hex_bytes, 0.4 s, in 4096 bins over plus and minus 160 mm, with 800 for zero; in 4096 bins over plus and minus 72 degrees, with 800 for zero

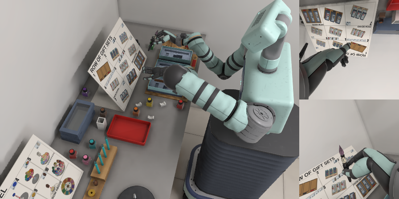R 16 884 1044, -90 25 -34, -38 -11 92, 2, tips 13 30 104, 13 51 105, 5 37 53. L -28 884 838, -83 -44 -34, 53 -44 -73, 0, tips 54 -80 66, 19 -54 80, 4 -56 84. Base. Camera 1142, 0 79 61, 100 0 0

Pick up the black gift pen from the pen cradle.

A0642391C9F59B1885FFF8008008008008008008008008008437238337EE7B8712FFF800800800800800800800800800800800800
